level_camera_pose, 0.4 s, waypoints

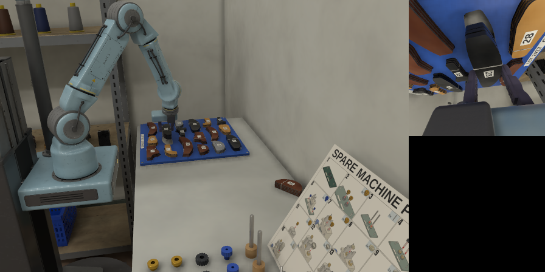R -160 525 1420, -7 94 33, -98 -1 -18, 38. Base. Camera 1367, -1 37 93, 100 3 0
R460631605493594533402499482038 B500500500

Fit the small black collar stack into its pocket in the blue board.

R460633605493594533402499482028
